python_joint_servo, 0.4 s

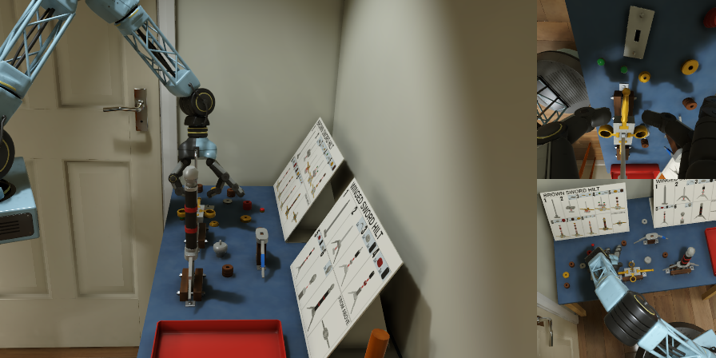R joints -37 38 -27 111 5 42 33, 633 101 105, -7 -25 -97, 92 -39 3, 45, tips 0 -35 159, 30 123 159, 0 34 161, -30 125 157. Torso joints 447. Camera 113 -1361 791, 42 82 -37, 90 -44 4
arm.servo_j([-0.647, 0.669, -0.473, 1.933, 0.095, 0.732, 0.579])
arm.gripper.move(0.045)
arm.move_thumb(0.000, -0.035, 0.159)
arm.move_index(0.030, 0.123, 0.159)
arm.move_middle(0.000, 0.034, 0.161)
arm.move_ring(-0.030, 0.125, 0.157)
torso.move(0.447)

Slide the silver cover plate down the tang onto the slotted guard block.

arm.servo_j([-0.723, 0.885, -0.435, 1.649, -0.084, 1.021, 0.947])
arm.gripper.move(0.051)
arm.move_thumb(0.000, -0.038, 0.160)
arm.move_index(0.030, 0.126, 0.156)
arm.move_middle(0.000, 0.036, 0.162)
